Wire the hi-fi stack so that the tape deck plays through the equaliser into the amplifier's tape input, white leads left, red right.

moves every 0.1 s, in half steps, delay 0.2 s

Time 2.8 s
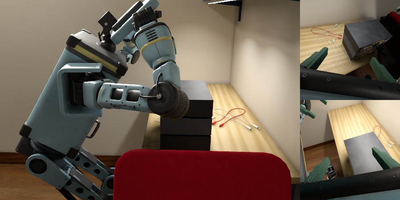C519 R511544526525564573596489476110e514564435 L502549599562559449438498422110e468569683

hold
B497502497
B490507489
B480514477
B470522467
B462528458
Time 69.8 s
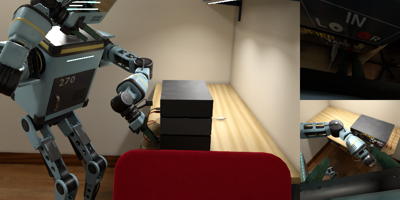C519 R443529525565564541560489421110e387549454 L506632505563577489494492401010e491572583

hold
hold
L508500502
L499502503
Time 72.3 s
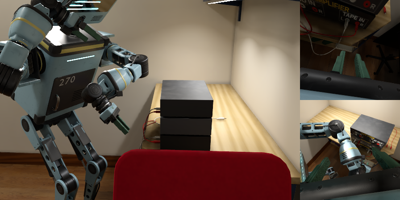C519 R443529525565564541560489421110e387549454 L476623510565575490494492401025e486566576

L510498605507498503500e542450540
L515498609507498503500e547466551
L515500609506498501500e544488555
L515500609506496501503e545494559
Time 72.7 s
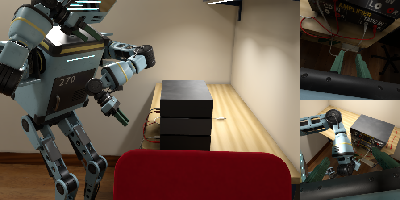C519 R444529525565564541560489421110e387549454 L474622532565576492494495400030e493556582

L515500609e538476556
L516500608506498501500e530464552
L520498606506498501500e529470557
L532500596506496501500e536482572
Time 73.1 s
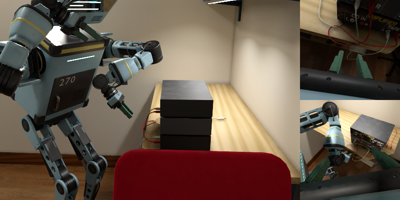C519 R444529525565564541560489421110e387549454 L477622555564577495495497400033e502552594

L550500582503494501500e534484583
L567500571502494499503e532480596
L582498559502494499500e526474604
L571498540502494499500
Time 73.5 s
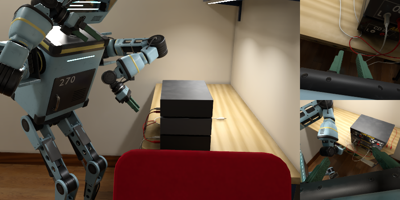C519 R444529525565564541560489421110e387549454 L486621574564577498498500400034e509547609

L537498517
hold
hold
hold
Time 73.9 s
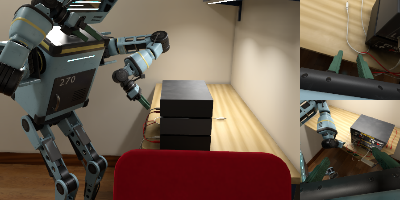C519 R444529525565564541560489421110e387549454 L498621582565576501501500400036e513543626

hold
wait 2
L511500502500502500500
L525500506499504498500
L548500512499506498500
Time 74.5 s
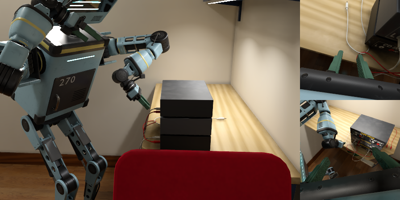C519 R444529525565564541560489421110e387549454 L497621581565576501501500400036e513543625

L570498517501508497500e505498582
L589498521501510497500e502508608
L599498522499512498500e493522616
L604498522499512498500e488516607
